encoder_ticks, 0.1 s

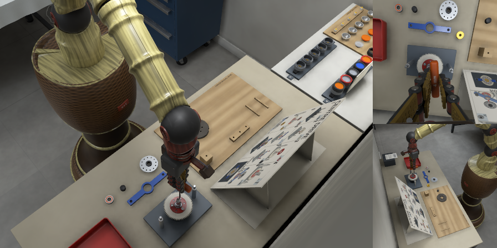R joints 18 25 23 71 0 60 161, 672 -213 203, 0 -1 -100, -1 100 -1, 15. Torso joints 248. Base. Camera 908 -507 1039, -34 45 -83, 79 61 1
2256,2334,2310,2858,2043,2735,3885,15,248,0,0,2048

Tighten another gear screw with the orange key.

2255,2332,2310,2859,2041,2736,3877,0,248,0,0,2048
